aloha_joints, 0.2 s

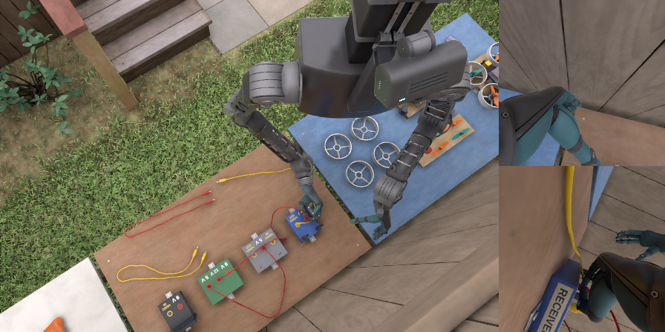R joints -18 20 -52 85 -111 -48 44, 340 -90 56, 87 -44 -21, 46 89 4, 0, tips 16 40 106, 18 60 109, 7 46 62, -10 44 55. L joints -9 23 -33 124 -4 -82 116, 397 107 174, 25 -57 -78, -44 -78 44, 96, tips 15 12 123, 21 -106 124, 4 -106 125, -13 -107 122. Torso joints 546. Base. Camera 545 -295 1530, -28 -1 -96, 2 100 -2
[-0.154, 0.406, -0.573, 2.165, -0.064, -1.437, 2.033, 1.00, 0.015, 0.012, 0.123, 0.021, -0.106, 0.124, 0.004, -0.106, 0.125, -0.013, -0.107, 0.122, -0.306, 0.346, -0.905, 1.486, -1.939, -0.835, 0.770, 0.00, 0.016, 0.040, 0.106, 0.018, 0.060, 0.109, 0.007, 0.046, 0.062, -0.010, 0.044, 0.055, 0.546, 0.000, 0.000, 0.000]

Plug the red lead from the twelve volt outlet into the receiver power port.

[-0.157, 0.408, -0.573, 2.169, -0.065, -1.439, 2.034, 1.00, 0.015, 0.012, 0.123, 0.021, -0.106, 0.124, 0.004, -0.106, 0.125, -0.013, -0.107, 0.122, -0.309, 0.346, -0.911, 1.469, -1.942, -0.842, 0.780, 0.00, 0.022, 0.066, 0.084, 0.025, 0.031, 0.086, 0.007, 0.046, 0.062, -0.010, 0.044, 0.055, 0.545, 0.000, 0.000, 0.000]
